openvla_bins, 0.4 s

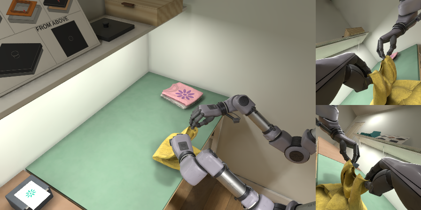R 170 101 1161, -62 71 33, -73 -38 -56, 0, tips 15 47 121, 21 58 126, 5 56 125, -11 51 122, -29 52 109. L 100 171 1071, -12 23 97, 13 97 -22, 0, tips 15 -45 121, 21 -58 125, 5 -55 124, -11 -51 122, -29 -53 109. Base. Camera 938, 1 -79 -61

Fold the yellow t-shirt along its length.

136 143 131 120 122 156 0 128 128 128 128 128 128 128 128 128 128 128 128 128 128 128 138 143 132 157 113 124 0 128 128 128 128 128 128 128 128 128 128 128 128 128 128 128 128 128 128
